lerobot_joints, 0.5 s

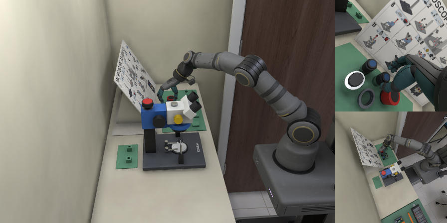R joints 27 46 -34 70 64 58 -78, 503 -357 888, 0 0 -100, 100 0 0, 41, tips 13 13 104, 20 66 105, 5 66 105. Torso joints 463. Base. Camera 559 763 1597, -4 -82 -57, -100 6 -2
{"j1.pos": 27.0, "j2.pos": 46.1, "j3.pos": -34.2, "j4.pos": 69.7, "j5.pos": 63.5, "j6.pos": 57.8, "j7.pos": -77.7, "grip.pos": 50, "thumb_x.pos": 12.9, "thumb_y.pos": 12.6, "thumb_z.pos": 104.3, "index_x.pos": 19.5, "index_y.pos": 65.8, "index_z.pos": 105.5, "middle_x.pos": 5.2, "middle_y.pos": 65.9, "middle_z.pos": 105.4, "t1.pos": 463.2, "forward.pos": 0.0, "left.pos": 0.0, "turn_left.pos": 0.0}

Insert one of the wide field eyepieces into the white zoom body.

{"j1.pos": 27.6, "j2.pos": 47.4, "j3.pos": -32.8, "j4.pos": 71.1, "j5.pos": 64.8, "j6.pos": 55.5, "j7.pos": -80.1, "grip.pos": 13, "thumb_x.pos": 14.0, "thumb_y.pos": 37.2, "thumb_z.pos": 99.2, "index_x.pos": 19.0, "index_y.pos": 50.9, "index_z.pos": 103.3, "middle_x.pos": 5.2, "middle_y.pos": 51.3, "middle_z.pos": 102.3, "t1.pos": 463.2, "forward.pos": -0.3, "left.pos": 0.0, "turn_left.pos": 0.0}
